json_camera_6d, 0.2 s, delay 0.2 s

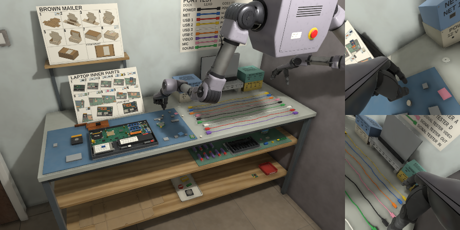R 723 -232 1633, 0 86 52, -58 -42 70, 96, tips 15 -12 123, 26 105 124, 5 106 125, -16 106 122, -40 102 103. L -62 -50 1554, 1 85 52, 57 43 -70, 1, tips 15 -35 125, 21 -58 126, 5 -44 75, -11 -40 66, -27 -37 60. Base. Camera 814, 0 -86 -52
{"right": {"position": [0.723, -0.232, 1.633], "rotation": [-0.813, 0.299, -0.499, -0.582, -0.422, 0.695], "gripper": 0.096, "thumb": [0.015, -0.012, 0.123], "index": [0.026, 0.105, 0.124], "middle": [0.005, 0.106, 0.125], "ring": [-0.016, 0.106, 0.122], "little": [-0.040, 0.102, 0.103]}, "left": {"position": [-0.062, -0.050, 1.554], "rotation": [0.823, -0.304, 0.480, 0.568, 0.427, -0.704], "gripper": 0.001, "thumb": [0.015, -0.035, 0.125], "index": [0.021, -0.058, 0.126], "middle": [0.005, -0.044, 0.075], "ring": [-0.011, -0.040, 0.066], "little": [-0.027, -0.037, 0.060]}, "base": [0.000, 0.000, 0.000]}

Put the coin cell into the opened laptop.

{"right": {"position": [0.723, -0.232, 1.633], "rotation": [-0.813, 0.298, -0.500, -0.582, -0.422, 0.695], "gripper": 0.096, "thumb": [0.015, -0.012, 0.123], "index": [0.026, 0.105, 0.124], "middle": [0.005, 0.106, 0.125], "ring": [-0.016, 0.106, 0.122], "little": [-0.040, 0.102, 0.103]}, "left": {"position": [0.008, -0.086, 1.616], "rotation": [0.815, -0.303, 0.494, 0.579, 0.418, -0.700], "gripper": 0.001, "thumb": [0.015, -0.035, 0.125], "index": [0.021, -0.058, 0.126], "middle": [0.005, -0.044, 0.075], "ring": [-0.012, -0.040, 0.066], "little": [-0.027, -0.037, 0.059]}, "base": [0.000, 0.000, 0.000]}
